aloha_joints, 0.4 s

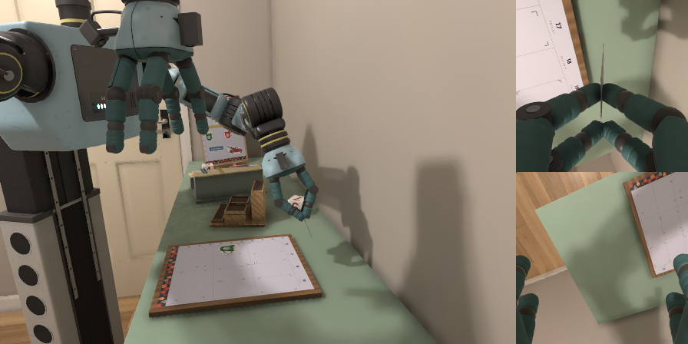R joints -18 125 30 116 123 -83 -51, 401 -283 322, 0 0 -100, 0 100 0, 112, tips 19 -66 131, 19 66 131, -19 66 131, -19 -66 131. L joints 60 14 -70 90 -137 83 79, 533 -32 128, 38 -17 -91, 91 23 33, 0, tips 19 5 130, 19 -6 131, -19 -4 131, -19 7 131. Torso joints 729. Base. Camera 597 -616 367, -24 94 -26, 97 24 -3
[1.042, 0.241, -1.217, 1.566, -2.385, 1.442, 1.378, 0.00, 0.019, 0.005, 0.130, 0.019, -0.006, 0.131, -0.019, -0.004, 0.131, -0.019, 0.007, 0.131, -0.323, 2.175, 0.531, 2.031, 2.141, -1.440, -0.890, 1.00, 0.019, -0.066, 0.131, 0.019, 0.066, 0.131, -0.019, 0.066, 0.131, -0.019, -0.066, 0.131, 0.729, 0.000, 0.000, 0.000]

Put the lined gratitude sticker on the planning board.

[1.017, -0.075, -1.311, 1.184, -2.533, 1.333, 1.523, 0.00, 0.019, -0.004, 0.126, 0.019, 0.008, 0.123, -0.019, 0.012, 0.122, -0.019, -0.008, 0.123, -0.323, 2.176, 0.533, 2.032, 2.143, -1.440, -0.888, 1.00, 0.019, -0.066, 0.131, 0.019, 0.066, 0.131, -0.019, 0.066, 0.131, -0.019, -0.066, 0.131, 0.729, 0.000, 0.000, 0.000]
